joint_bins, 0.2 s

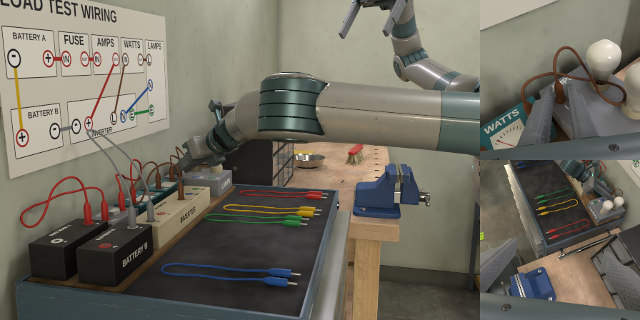R joints 117 66 -46 108 -49 105 -171, 391 -315 428, 33 55 -76, 86 -51 0, 128. L joints 98 23 -105 90 -138 37 68, 834 -30 78, 74 -45 -51, -52 -85 0, 22. Torso joints 677. Base. Camera 362 1097 344, 26 -94 -20, -96 -27 -1

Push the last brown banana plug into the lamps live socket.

128 128 128 128 128 128 128 255 128 128 128 128 128 128 128 52 128 128 128 128
